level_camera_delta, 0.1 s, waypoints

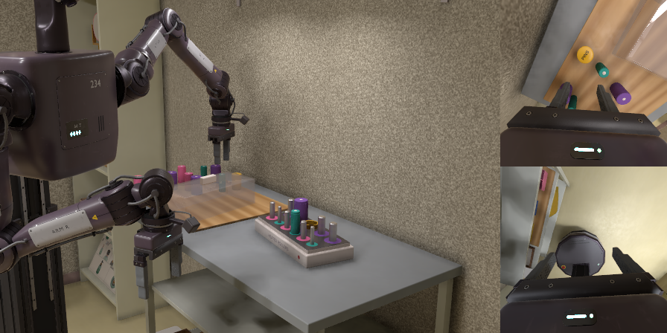R -191 551 1154, 0 100 0, -45 0 -89, 110. L -100 494 2008, 0 100 0, -45 0 -89, 52. Base. Camera 605, 0 25 97, 100 0 0

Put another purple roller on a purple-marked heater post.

R500499500 L477511560500500500500 B500500500
